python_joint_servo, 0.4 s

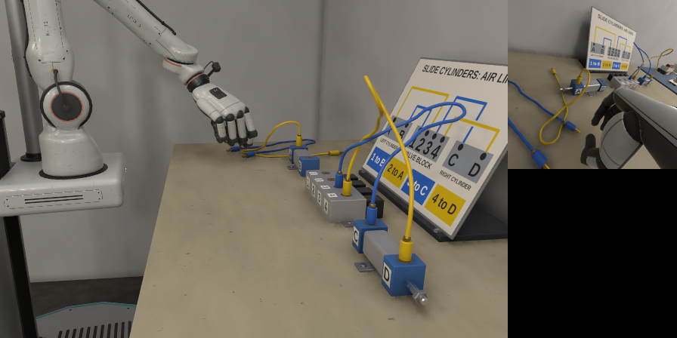R joints -8 -11 143 -68 39 104, 498 -24 38, 19 12 -98, 57 -82 1, 10, tips 25 44 154, 25 89 157, 9 62 105, -14 57 94, -30 56 85. Torso joints 447. Base. Camera 244 -1207 332, 24 93 -28, 97 -25 0
arm.servo_j([-0.145, -0.197, 2.500, -1.193, 0.676, 1.817])
arm.gripper.move(0.010)
arm.move_thumb(0.025, 0.044, 0.154)
arm.move_index(0.025, 0.089, 0.157)
arm.move_middle(0.009, 0.062, 0.105)
arm.move_ring(-0.014, 0.057, 0.094)
arm.move_little(-0.030, 0.056, 0.085)
torso.move(0.447)
base.move(0.000, 0.000, 0.000)

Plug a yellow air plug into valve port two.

arm.servo_j([-0.145, -0.167, 2.494, -1.210, 0.680, 1.837])
arm.gripper.move(0.009)
arm.move_thumb(0.025, 0.044, 0.155)
